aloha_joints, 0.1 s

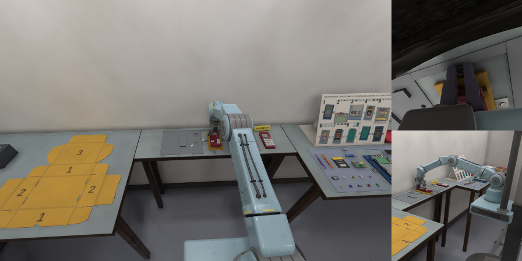R joints -2 73 2 48 -18 53 -1, 800 30 818, 23 0 -97, -16 -99 -4, 9. Torso joints 542. Camera 23 181 1535, 73 -4 -68, -5 -100 0
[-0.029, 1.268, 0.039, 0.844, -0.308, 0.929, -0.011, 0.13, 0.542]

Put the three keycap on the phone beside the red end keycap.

[-0.029, 1.247, 0.039, 0.860, -0.308, 0.935, -0.012, 0.10, 0.542]
